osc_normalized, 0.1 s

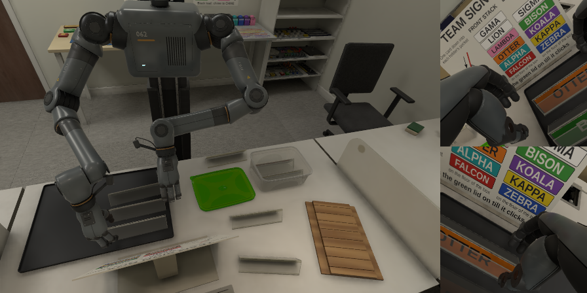R 591 -199 51, -30 16 -94, 95 15 -28, 43, tips 16 17 124, 26 77 125, 6 76 125, -13 40 66. L 512 -12 124, -2 0 -100, -99 -15 2, 39, tips 17 -19 124, 26 -75 124, 6 -75 124, -15 -75 121. Base. Camera 1027 47 814, -72 16 -68, 16 99 7

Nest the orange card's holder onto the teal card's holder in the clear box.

[-0.001, 0.007, -0.025, 0.000, 0.000, 0.000, 0.10, 0.000, 0.000, 0.000, 0.000, 0.000, 0.000, 0.000, 0.000, 0.000, 0.000, 0.000, 0.000, 0.103, -0.044, -0.052, -0.005, 0.003, 0.005, 0.18, 0.000, 0.000, 0.000, 0.000, 0.000, 0.000, 0.000, 0.000, 0.000, 0.000, 0.000, 0.000, 0.000, 0.000, 0.000]
